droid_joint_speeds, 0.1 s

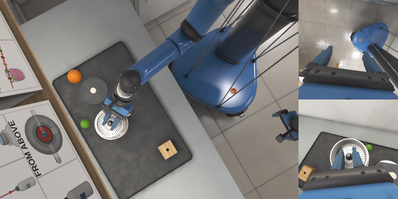R joints 18 8 104 14 -65 163, 627 -338 154, 75 -1 -66, -1 -100 0, 26. L joints 17 -25 131 0 -104 131, 275 273 56, 3 1 -100, -54 -84 -2, 94. Torso joints 787. Base. Camera 577 -200 1354, -9 -5 -99, -51 86 1

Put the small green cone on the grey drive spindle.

[0.04, -0.04, 0.45, -0.01, -0.40, 0.07, 0.72, 0.00, 0.00, 0.00, 0.00, 0.00, 0.00, 0.00, 0.000, 0.000, 0.000, 0.00]
